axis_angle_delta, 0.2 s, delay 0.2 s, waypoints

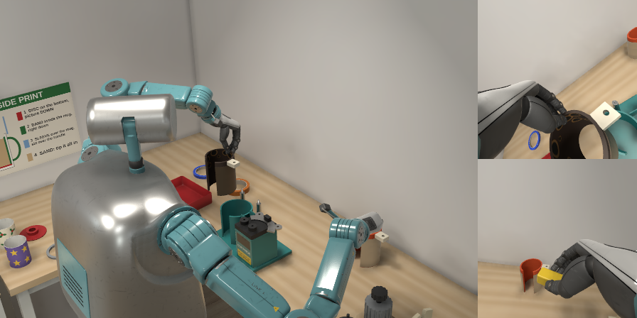R 538 -301 242, 29 58 -76, 95 -25 17, 19, tips 15 28 124, 21 62 125, 4 62 125. L 497 229 301, -7 -1 -100, -99 -10 7, 0, tips 16 -40 124, 24 -54 125, 6 -53 125. Base. Camera -464 -1164 1172, 51 72 -47, 80 -60 -5

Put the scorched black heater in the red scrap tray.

right position: 0.0 0.0 0.1; rotation: -0.30 0.39 0.87 0.9; gripper: 0.4; thumb: 0.1 1.7 -0.5; index: -0.1 -0.9 -0.3; middle: 0.0 -0.6 -0.3
left position: -1.3 9.8 0.0; rotation: 0.00 0.00 1.00 5.5; thumb: 0.6 -4.2 -2.7; index: -0.6 2.2 -1.2; middle: -0.1 1.9 -1.2
base: 0.0 0.0 0.0
